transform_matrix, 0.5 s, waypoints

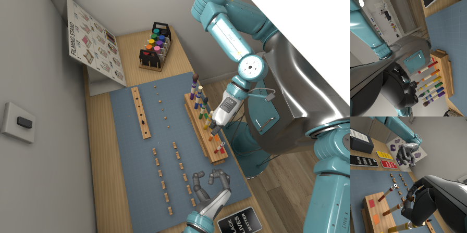R 390 105 184, 7 6 -100, 75 66 9, 0, tips 18 35 105, 20 56 108, 7 45 62. L 453 242 203, 7 -95 -31, 100 7 0, 12, tips 17 -28 107, 18 -66 107, 6 -43 74. Base. Camera 560 313 717, -5 -45 -89, -99 11 0
right matrix: -0.663 0.745 0.073 0.390 0.749 0.660 0.055 0.105 -0.007 0.091 -0.996 0.184; gripper: 0.000; thumb: 0.018 0.035 0.105; index: 0.020 0.056 0.108; middle: 0.007 0.045 0.062
left matrix: -0.019 0.998 0.066 0.453 0.307 0.069 -0.949 0.242 -0.951 0.003 -0.308 0.203; gripper: 0.012; thumb: 0.017 -0.028 0.107; index: 0.018 -0.066 0.107; middle: 0.006 -0.043 0.074
base: 0.000 0.000 0.000

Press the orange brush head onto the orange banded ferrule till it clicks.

right matrix: -0.663 0.745 0.072 0.390 0.749 0.659 0.066 0.104 0.001 0.097 -0.995 0.167; thumb: 0.020 0.045 0.101; index: 0.021 0.045 0.101; middle: 0.007 0.045 0.063
left matrix: -0.019 0.998 0.067 0.454 0.307 0.069 -0.949 0.242 -0.951 0.003 -0.308 0.203; gripper: 0.011; thumb: 0.017 -0.028 0.106; middle: 0.006 -0.043 0.075
